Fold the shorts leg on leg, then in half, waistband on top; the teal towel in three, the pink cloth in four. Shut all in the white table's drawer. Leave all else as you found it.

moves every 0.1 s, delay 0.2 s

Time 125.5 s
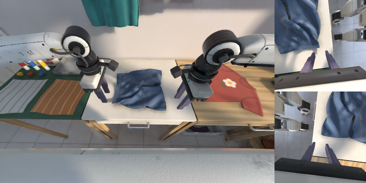C554 R550597304500600500503500600045e620521278 L463598314500600500498500400045e392531289 E500554

B532500496
B517500498
hold
L500499498501500500500
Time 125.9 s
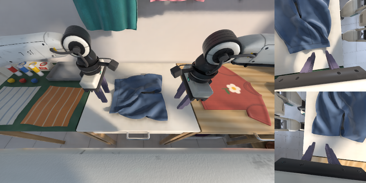C555 R550597304500600500503500600045e620521276 L463598313500600499498499400045e392530287 E500555

hold
hold
hold
hold
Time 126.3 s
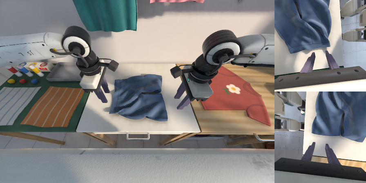C554 R550597304500600500503500600045e620521278 L463598314500600500498500400045e392530289 E500554

R498502512 L501501509
R497503525 L501503518
R496504530 L502504521
R496504530 L502504521
R496504530 L502503520
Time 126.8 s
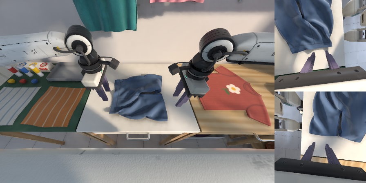C554 R550598309500600500503500600045e618522280 L463599317500600500498500400045e393531290 E500554

R496504530501499500497 L501503520500500500497
R496504529 L502503521
R496504529 L502504521501499500500
R496504529e486500511 L502504520
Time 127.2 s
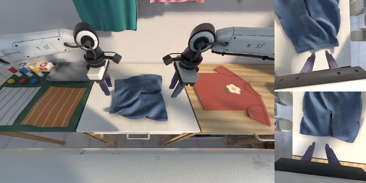C554 R548599323500600500502500600045e613523286 L464600326500600499498499400045e397532293 E500554

R496504529e484501512 L501503521
R496503530e483501512 L501503521
R496504530 L502503521
R496504529 L502503520
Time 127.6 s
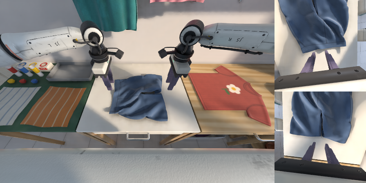C554 R546601335500600500502500600042e606524292 L465602336500600500498500400042e401533296 E500555

R496504529 L502503520
R496504529 L502503521
R496504530 L502504521
R496504530500499500500 L501504521
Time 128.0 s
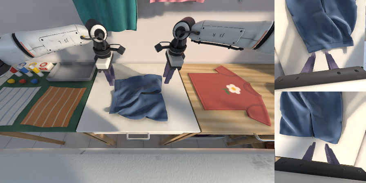C554 R545603347500600500502500600042e598525297 L466603343500600500498500400042e406534299 E500555

R496504529500499500497 L501503520500499500497
R496504529 L502503520
R496504527 L502503519501500500500
R497502517 L501502512
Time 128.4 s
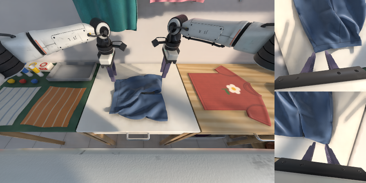C554 R543605361500600499501501600042e587529302 L466605354500600499499499400042e413535301 E500554

L500500504
R500499501
hold
hold
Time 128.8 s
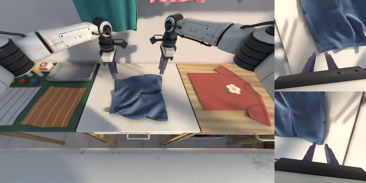C554 R542606369500600499501501600039e579531304 L467606359500600500499500400039e417535303 E500555

hold
R500508502 L501508500
R500516504 L502516499
R499519504 L503519498
R499516504 L503516498
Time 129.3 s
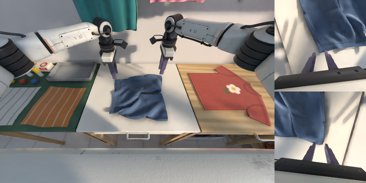C554 R542607369500600500501500600039e579531305 L467607359500600500499500400039e417536303 E500555

R499514503 L502514499
R499513503 L501513499
R500512502 L501511499
R500510501 L501510500
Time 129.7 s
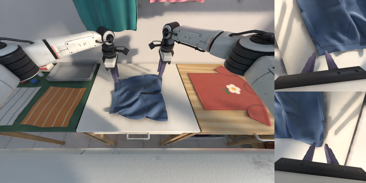C554 R541614371500600499501501600039e575536305 L468614358500600500499500400039e418539303 E500554

R500508501 L501509500
R500507501 L500508500
R500506500 L499505500
R500504500 L500503500
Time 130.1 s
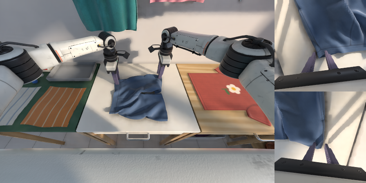C554 R541618371500600500501500600039e574538305 L468618358500600500499500400039e418541303 E500554

L500502500
hold
R500501500500500500493 L500502500500500500493
hold
hold
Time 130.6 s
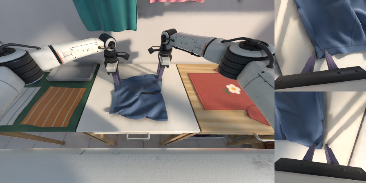C554 R541620372500600500501500600039e573539305 L469620358500600500499500400039e418542303 E500554

hold
L499502501500500500497
hold
hold
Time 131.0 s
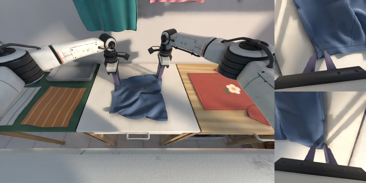C554 R541620371500600500501500600032e573539305 L469620358500600500499500400033e418542303 E500554

R500501500500500500493 L500501500500500500495
hold
hold
hold
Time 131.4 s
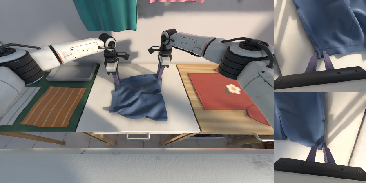C554 R541620371500600500501500600025e574539305 L469620358500600500499500400025e418542303 E500554

R500501501500500500493 L500502501501500500493
hold
hold
hold
R500501500501500500493 L499502500500500500493
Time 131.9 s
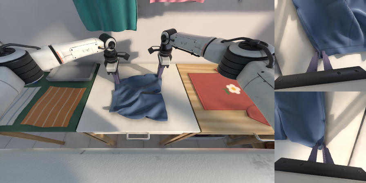C554 R541620372500600500501500600019e573539305 L469620358500600500499500400019e418542303 E500555

hold
hold
hold
R500501500499500500496 L499502500500500501496
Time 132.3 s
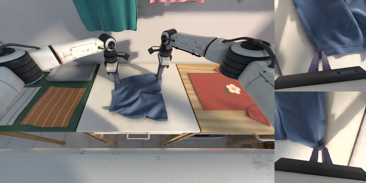C554 R541620371500600500501500600013e574539305 L469620358501600500499500400012e418542303 E500554

hold
R500502500500500500500
hold
R501501501500500500495
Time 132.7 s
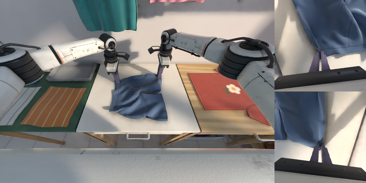C554 R541620371500600500501500600011e574539305 L469620358500600500499500400008e418542303 E500555

hold
R500502500500500500495
R500502500500500500495
hold
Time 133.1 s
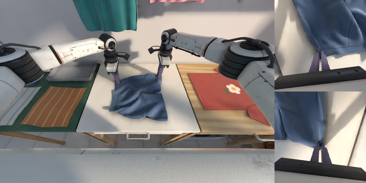C554 R541620371500600500501500600004e574539305 L469620358500600500499500400008e418542303 E500555

hold
hold
R500502500500500500490
hold
hold
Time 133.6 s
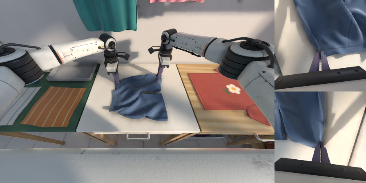C554 R541620371500600500501500600003e574539305 L469620358500600500499500400008e418542303 E500554

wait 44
R500497498 L499498499
R500493495 L499494497
R500489493 L500492494
R501486492 L500490493500499500495
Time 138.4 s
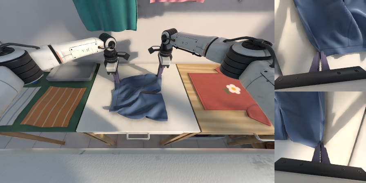C554 R541619371500600500501500600003e575539305 L468619358500600500499500400007e418542303 E500554

R500485490 L500489493
R500484489 L500488492
R500481486 L500487490
R499476483 L500485488
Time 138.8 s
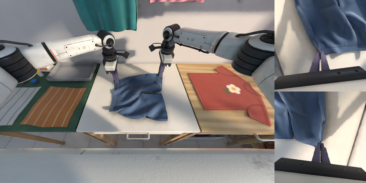C554 R541613367500600500501500600003e580535304 L468615355500600500500500400005e415540302 E500554

R499471480 L500483486
R499467477 L500481484
R500466475e517478491 L500480482
R500466474e515476490 L501481481
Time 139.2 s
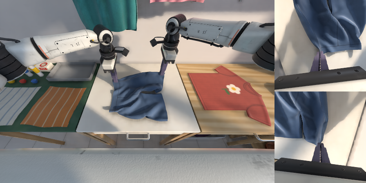C554 R541602359500600501501499600003e588528302 L468608349500600501499501400003e412537301 E500554

R499468473e515482490 L500482482e492488494
R499472473e514486490 L500484481
R499480475 L500487482
R499487477 L500491483
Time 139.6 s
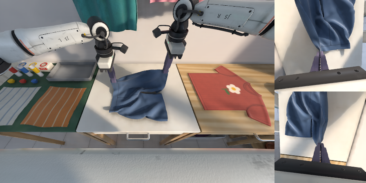C554 R540588347500600501501499600003e596519297 L468600341500600501499501400003e407532299 E500555

R499494480 L500494485
R499498482 L500496486
R499500483 L500498486
R499501483 L500499486
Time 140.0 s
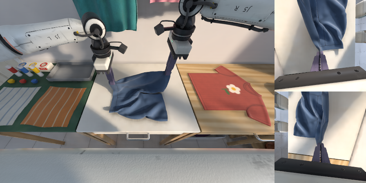C554 R540583339500600500501500600003e601516293 L468596335500600501500501400003e403530297 E500555

R498503481501500500500 L500501486501501500500
R498506480503500500500 L500503486503501500500
R499511479503500500500 L500506485504500500500
R500516477502500500500 L500509484504500500500
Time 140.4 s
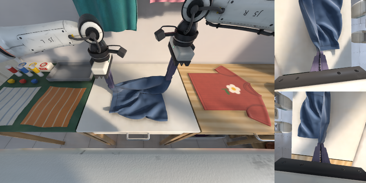C554 R539584330500600502501498600003e604515291 L468596328500600502499502400003e401529295 E500555

R499521476503500500500 L500512485504500500500
R499523476503500500500 L500513485504500500500
R498524476503500500500e505505497 L500513485504500500500
R499525477503500500500 L501514485504500499500
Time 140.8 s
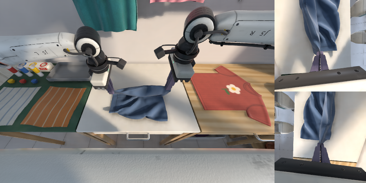C554 R539591320500600507501493600003e608517289 L468600321500600509499509400003e397531293 E500555

R499525478503500500500 L500514486504500500500
R499524478503500501500 L500513487504500500500
R499520480503500501500 L500512489504500500500
R499517483503500500500 L500511490504500500500
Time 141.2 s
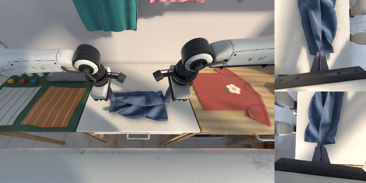C554 R538602310500599512501488599003e611521288 L468606315500599515499515401003e395534291 E500554

R499514486 L500509491
R499512487 L500508492
R500511488 L500507493500500500500
R500509489 L500507493e500500500
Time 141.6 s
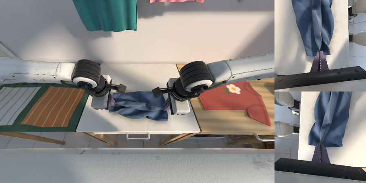C554 R538609302500599515501485599003e611524288 L469610310500598520499520402003e394536291 E500554

R500508490 L500506494
R500507492 L500505495
R500504495
L500501499
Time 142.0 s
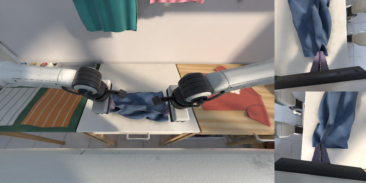C554 R538614298500599515501485599003e610527289 L468614308500598520499520402003e394538291 E500554

hold
hold
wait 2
R500504497 L500503499
R500508493 L501506498
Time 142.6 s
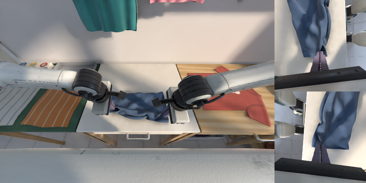C554 R538614297500599515501485599003e610528289 L468614307500598520499520402003e394538291 E500554

R499507493 L501506497
R499505495500500500510 L500504498500500500510
R500503497500500500507 L500502499500500500507
hold
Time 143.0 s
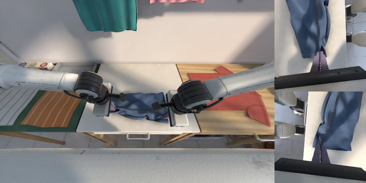C554 R538617295500599515501485599003e610530289 L469616306500598520499520402003e394539291 E500555

hold
hold
hold
R500500500500500500511 L500500500500500500511
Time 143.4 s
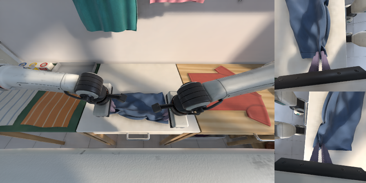C554 R538617294500599515501485599011e610530290 L469617306500598520499520402010e394540291 E500554

hold
hold
R500500499
R500500499500500500511 L500500499500500500511
R500500500
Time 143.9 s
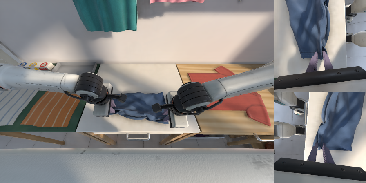C554 R538617294500599515501485599021e610530290 L469617306500598520499520402021e394540291 E500554

R500499500 L499499500
R501495500 L499495500
R502490500500500500504 L498489500501500500504
R503484500e505488495 L497483500
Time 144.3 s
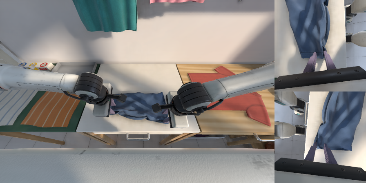C554 R538617294500599515501485599032e610530290 L469616306500598519499519402032e394539291 E500554

R503479501e505484494 L496479499
R504477500e505485493 L496481499
R505479500499500500503e508487491 L498485500499498500503
R505483500 L499491501499492499500
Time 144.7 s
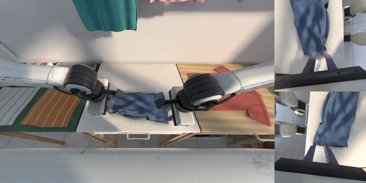C554 R539609294500599515501485599036e612525287 L467608306500598521499521402036e392536290 E500555

R506486501499500500500 L499495501498485499500
R507486502498500500500 L499497501498482499500
R508487502 L500498501498482498500
R509488503498500500500 L500498501498481498500
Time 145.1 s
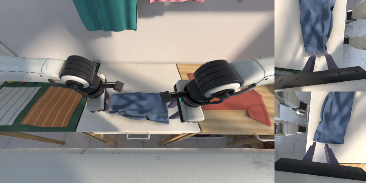C554 R542601294500599514501486599039e615520283 L467604306499598518514518403039e392533289 E500555

R510488503 L499498501498481498503
R511488504498500499500 L500499502498482498500e502498502
R512488504498500499503 L500499502498482498500
R513488505498500500500 L500498503499482498500
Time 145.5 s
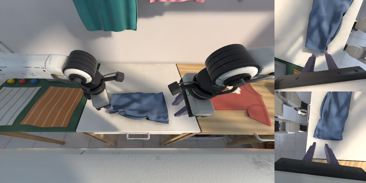C554 R546596295500599511501489599039e619519278 L466604306497599515542514410039e393534290 E500555

R514489505498500500500 L500498503499481498500
R515489506 L500498503498481499500
R515489507498500500500 L500499503498482499500
R517490507 L500499504498482498500
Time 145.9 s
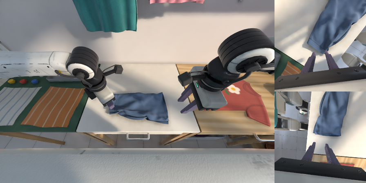C554 R552591297500600508501492600042e624519273 L466604307496599511566511426042e394534291 E500554

R518491508498500499500 L499499504498482498500
R519491508498500499500 L499499505498481498500
R519492509498500500500 L500499505498481498503
R520493509 L500500505498482498500
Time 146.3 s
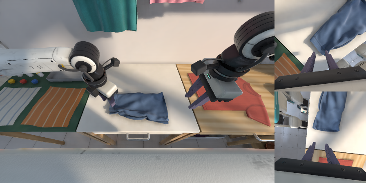C554 R559587301500600505501495600042e628520267 L466603309496600507584507447042e395535291 E500554

R521493509499500499500 L500500505499482498500e500498500
R522493510498500499500 L500500506499482498500
R523494510498500500503 L500499506498482498500
R524496511498500500500 L500499506498481498500
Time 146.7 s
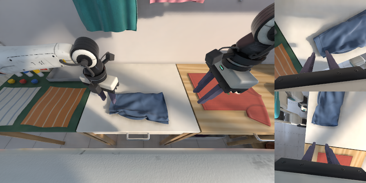C554 R568583305500600503501497600042e631521262 L466602311498600503596503472045e395535291 E500554

R523497510 L500500505498483499500
R514498506 L500500504499490499500
hold
hold
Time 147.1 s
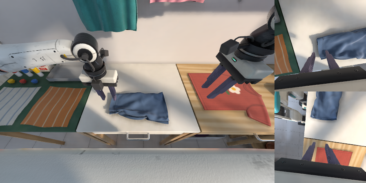C554 R578581309499600500501500600046e633523258 L466602314500600500600500498045e395535291 E500554

hold
hold
hold
L501510500500500499500
L503519501500500498503
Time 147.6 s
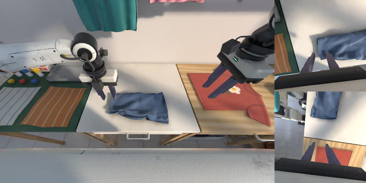C554 R578581309500600500501500600045e633523258 L466602314500600500600500499045e394535291 E500554

L503521501500500497500
L503519501500500497500
L503518500500500497500
L502516500500500497500
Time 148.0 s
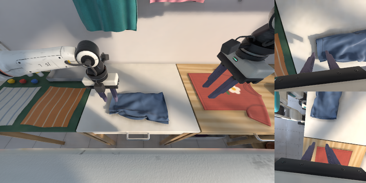C554 R578581309500600500501500600045e633523258 L467608314503600500600497499048e394539290 E500554

L501513501500500497500
L501512501501500497500
L500511500
L500509499500500499500
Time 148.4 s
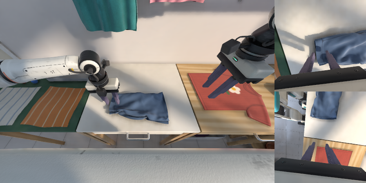C554 R578581309500600500501500600045e633523258 L468615314507600500600493499048e393543289 E500555

L500507500
L500505500
hold
hold
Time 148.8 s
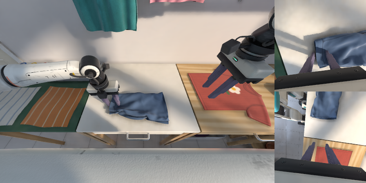C554 R578581309500600500501500600045e633523258 L468620315509600500600491499048e392545288 E500554

L500500500500500500493
hold
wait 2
L500501500
L500501500
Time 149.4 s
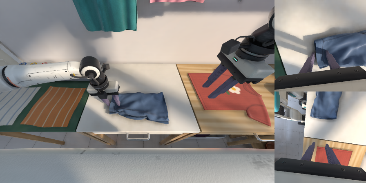C554 R578581309500600500501500600045e633523258 L468620315509600500600491499045e392545288 E500554

L500501500500500501492
hold
L500501500500500500500
L500501500500500500493
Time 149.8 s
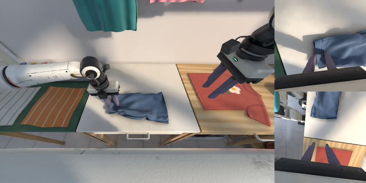C554 R578581309500600500501500600045e633523258 L468620315509600500600491499034e392545288 E500554

hold
hold
L499501500500500500490
L499501500500500500490
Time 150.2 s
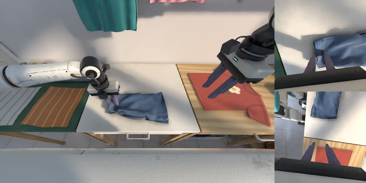C554 R578581309500600500501500600045e633523258 L468620315509600500600491499028e392545288 E500554

hold
L499502500500500501494
hold
hold
hold
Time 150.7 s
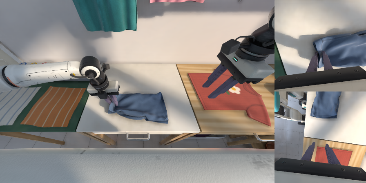C554 R578581309500600500501500600045e633523258 L468620315509600500600491499020e392545288 E500554

L499502500500500500492
hold
L499503499500500500495
L499503499499500501495
